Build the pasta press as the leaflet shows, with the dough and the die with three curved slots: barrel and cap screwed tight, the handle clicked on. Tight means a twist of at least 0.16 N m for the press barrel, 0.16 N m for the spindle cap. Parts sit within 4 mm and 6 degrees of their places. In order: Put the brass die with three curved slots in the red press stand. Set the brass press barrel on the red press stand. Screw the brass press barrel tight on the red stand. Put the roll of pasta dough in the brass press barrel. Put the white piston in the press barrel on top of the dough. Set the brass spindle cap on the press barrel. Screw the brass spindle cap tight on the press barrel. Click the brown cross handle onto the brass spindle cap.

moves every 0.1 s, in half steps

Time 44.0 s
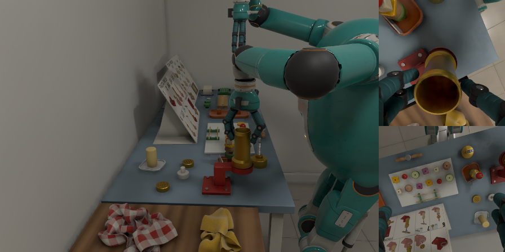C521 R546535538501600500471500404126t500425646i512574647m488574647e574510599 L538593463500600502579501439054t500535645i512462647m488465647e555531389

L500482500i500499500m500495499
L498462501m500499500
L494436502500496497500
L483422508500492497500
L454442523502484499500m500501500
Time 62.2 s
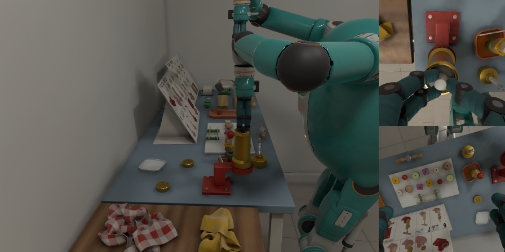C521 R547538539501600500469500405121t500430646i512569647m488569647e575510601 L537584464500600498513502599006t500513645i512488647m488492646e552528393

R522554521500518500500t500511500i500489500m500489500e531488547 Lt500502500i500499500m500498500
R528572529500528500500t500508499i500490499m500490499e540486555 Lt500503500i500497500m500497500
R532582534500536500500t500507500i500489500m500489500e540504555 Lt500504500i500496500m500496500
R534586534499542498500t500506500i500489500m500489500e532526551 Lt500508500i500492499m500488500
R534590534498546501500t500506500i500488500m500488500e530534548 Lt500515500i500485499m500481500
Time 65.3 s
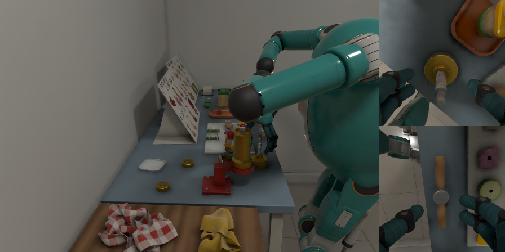C521 R577618570500600500401500511046t500467646i512531647m488531647e609542636 L558620501500600500439500579067t500542646i512458647m488458647e534558431

L500556500t500502500i500500499m500499500
L500542500i500500499
L500530500i500499500m500499500
L499516498
hold
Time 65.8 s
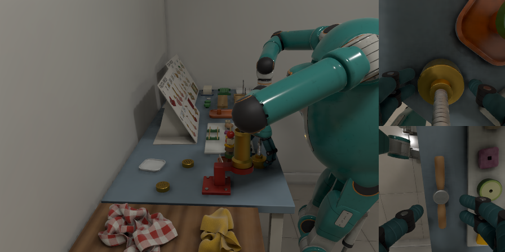C521 R577618570500600500401500511046t500467646i512531647m488531647e609542636 L558631501500600500439500579069t500543646i512458646m488458647e536564430

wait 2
Lt500495500i500505500m500505500
hold
Lt500495500i500505500m500505500
Lt500495500i500505500m500505500
Lt500495500i500505500m500505500
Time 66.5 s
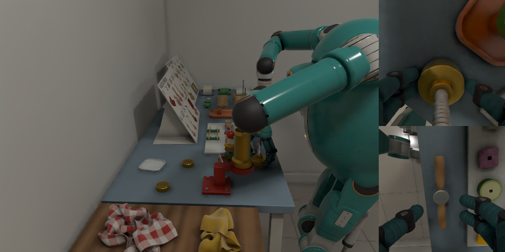C521 R577618570500600500401500511046t500467646i512531647m488531647e609542636 L558631501500600500439500579057t500538646i512463647m488463647e536564430

Lt500495500i500505500m500505500
Lt500501500i500505500m500501500
Lt500495499i500503499m500504499
Lt500484497i500510498m500511498
Lt500475493i500517496m500518496
Lt500474492i500519496m500520496
L500498500t500474492i500520495m500521495
hold
L500494500
L500486500e494486502
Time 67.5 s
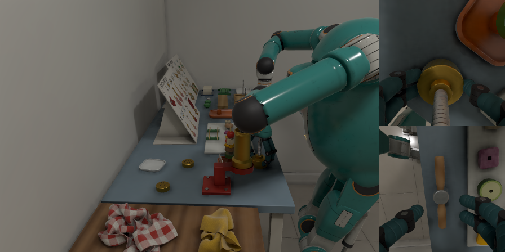C521 R577618570500600500401500511046t500467646i512531647m488531647e609542636 L558631501500600500439500579051t500534645i512467646m488466646e536564430

L498474501
L500452500500492500500
L500424500500474500500
L500406500499456498500
L500398500499440498500
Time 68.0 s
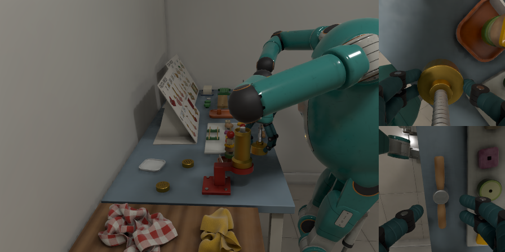C521 R577618570500600500401500511046t500467646i512531647m488531647e609542636 L558617501499600500429499570050t500534645i512467646m488466646e533556431

L499396498499428498500e487448505
L499396498499420498500e487442505
L496398495500412500500e491440502
L494398489500408500500e495436494
L487402477499404498500e500432477
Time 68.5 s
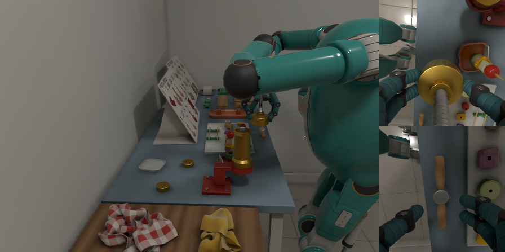C521 R577618570500600500401500511046t500467646i512531647m488531647e609541636 L557586499499600500400499495050t500534645i512467646m488466646e531540431

L478410462499402498500e511430456
L467428445499404498500e528418425
L457452429499408498500e543430403
L451476419500412497500e554462397
L451494414500420500500e561480399
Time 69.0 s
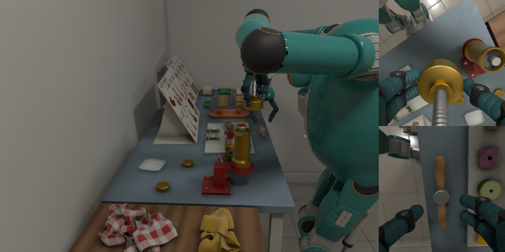C521 R577618570500600500401500511046t500467646i512531647m488531647e609542636 L548570483501600500442500419050t500534645i512467646m488466646e540523410

L453504417500432500500e563484415
L457508429500446500500
L467512445498462501500
L476514460498476501500
L486510475500486500500
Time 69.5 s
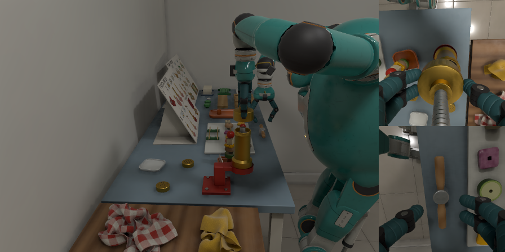C521 R577618570500600500401500511046t500467646i512531647m488531647e609542636 L538573466501600500482500402050t500534645i512467646m488466646e553520393

L494504489
hold
hold
L503504500498500504500
L506514498497500505500
